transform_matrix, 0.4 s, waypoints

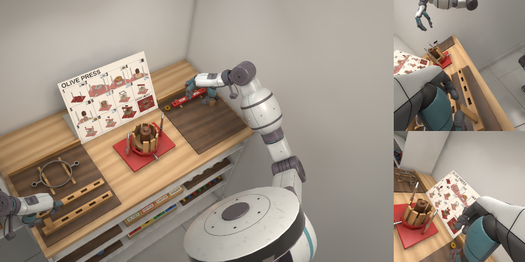R 655 -453 261, 14 10 -98, 80 57 17, 45, tips 22 25 153, 34 90 155, 9 91 154. L 564 291 125, 0 -1 -100, -8 100 -1, 15, tips 24 -34 133, 26 -83 136, 9 -54 93. Base. Camera -51 316 1430, 39 -45 -80, -60 -79 15
right matrix: -0.576 0.805 0.142 0.655 0.817 0.568 0.098 -0.453 -0.002 0.173 -0.985 0.261; gripper: 0.045; thumb: 0.022 0.025 0.153; index: 0.034 0.090 0.155; middle: 0.009 0.091 0.154
left matrix: -0.997 -0.078 0.004 0.564 -0.078 0.997 -0.011 0.291 -0.003 -0.011 -1.000 0.125; gripper: 0.015; thumb: 0.024 -0.034 0.133; index: 0.026 -0.083 0.136; middle: 0.009 -0.054 0.093
base: 0.000 0.000 0.000

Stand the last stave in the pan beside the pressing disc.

right gripper: 0.046; thumb: 0.021 0.025 0.153
left matrix: -0.997 -0.078 0.004 0.564 -0.078 0.997 -0.008 0.290 -0.003 -0.008 -1.000 0.119; index: 0.026 -0.082 0.135; middle: 0.009 -0.055 0.093
